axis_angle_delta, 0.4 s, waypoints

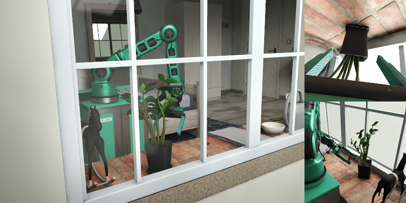R 677 113 168, 50 -63 -59, 78 62 0, 128. Camera 1840 -674 591, -84 51 -18, 52 85 -3

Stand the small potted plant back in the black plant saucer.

done
